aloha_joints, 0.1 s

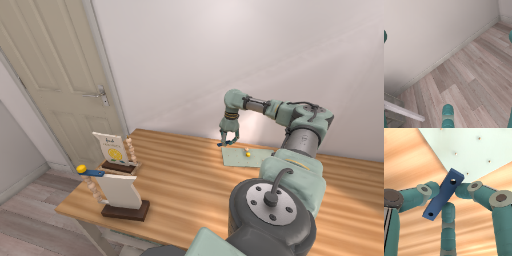R joints 83 103 -87 90 124 -105 -127, 256 -670 896, 0 0 -100, -85 53 0, 21, tips 0 -20 147, 15 10 146, -15 9 145. L joints 4 71 62 133 -138 106 -95, 379 486 1234, 97 4 -25, 6 -100 4, 142, tips 0 82 147, 71 -41 147, -71 -41 147. Torso joints 317. Base. Head -56 33. Camera 72 -75 1372, 47 -70 -54, -83 -56 0
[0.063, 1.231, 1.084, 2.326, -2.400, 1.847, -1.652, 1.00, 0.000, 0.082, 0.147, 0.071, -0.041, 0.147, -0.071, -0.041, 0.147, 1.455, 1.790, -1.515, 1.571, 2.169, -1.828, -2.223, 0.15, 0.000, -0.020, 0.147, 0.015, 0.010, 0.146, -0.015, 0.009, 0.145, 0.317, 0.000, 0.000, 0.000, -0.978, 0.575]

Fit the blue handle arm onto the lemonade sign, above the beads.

[0.063, 1.230, 1.086, 2.326, -2.399, 1.848, -1.654, 1.00, 0.000, 0.082, 0.147, 0.071, -0.041, 0.147, -0.071, -0.041, 0.147, 1.421, 1.691, -1.384, 1.658, 2.232, -1.962, -1.877, 0.04, 0.000, -0.015, 0.145, 0.013, 0.006, 0.145, -0.014, 0.006, 0.144, 0.317, 0.000, 0.000, 0.000, -0.978, 0.575]
